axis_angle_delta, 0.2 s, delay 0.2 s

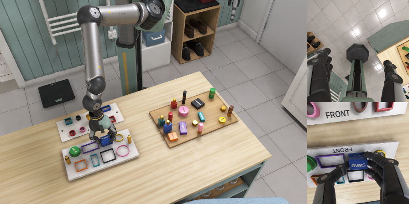R -1 -777 55, 11 -4 -99, 80 59 7, 40, tips 0 -28 145, 23 25 146, 0 29 147, -23 23 146. L 484 29 315, 0 0 -100, 0 -100 0, 126, tips 0 76 145, 23 -74 147, 0 -74 147, -23 -74 147. Base. Camera 378 -1433 1122, -15 65 -75, 97 23 0

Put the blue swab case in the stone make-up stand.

right position: -0.2 0.0 -0.5; gripper: 2.5; thumb: 0.0 0.5 -0.1; index: 0.0 -0.1 -0.1; middle: 0.0 -0.7 -0.1; ring: 0.0 0.0 0.0
left position: 0.0 0.0 0.0; rotation: -0.66 -0.75 -0.02 0.1
base: 0.0 0.0 0.0
